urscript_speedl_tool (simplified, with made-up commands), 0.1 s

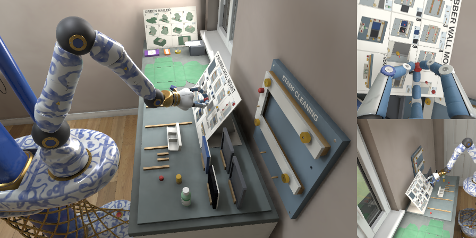R 86 595 772, 80 41 44, 56 -77 -29, 11, tips 0 -12 146, 15 8 146, -11 7 146. Base. Camera 801, -3 67 74, 100 4 0

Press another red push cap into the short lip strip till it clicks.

speedl(in_tool([-0.130, 0.192, -0.014, -0.62, -0.15, 0.03]), a=5)
rq_move(254)
set_thumb([0.000, 0.000, 0.000])
set_index([0.000, 0.000, 0.000])
set_middle([0.000, 0.000, 0.000])
set_base([0.000, 0.000, 0.00])
